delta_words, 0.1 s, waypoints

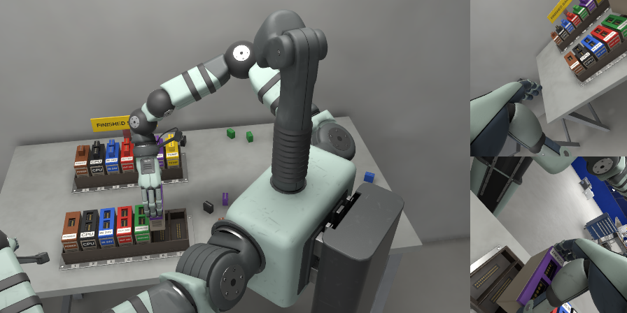R -204 863 861, 1 100 0, 14 0 -99, 81, tips 12 -16 101, 18 93 101, 3 93 104, -11 93 101. L -447 800 586, 0 100 1, 41 1 -91, 81, tips 13 27 93, 18 -105 93, 4 -106 95, -11 -106 91. Base. Camera 1873, 0 64 77, 100 0 0

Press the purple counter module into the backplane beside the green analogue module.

R up 1 away 1 tipaway 0t497521504i500482505m501487502r500493502 L right 1 up 1 away 1 tipaway 0t500500499i500499500m500500500r500500500 B500500500
